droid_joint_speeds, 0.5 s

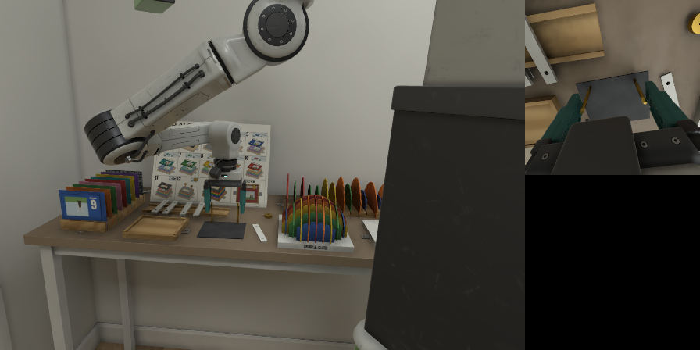R joints -65 58 110 118 -53 -90 -28, 634 -38 25, 0 0 -100, -52 -85 0, 94. Torso joints 489. Base. Camera -217 330 372, 84 -49 -25, -49 -87 4

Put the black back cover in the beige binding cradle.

[0.01, 0.00, 0.00, -0.01, -0.01, -0.01, 0.00, 0.17, 0.000, 0.000, 0.000, 0.000]
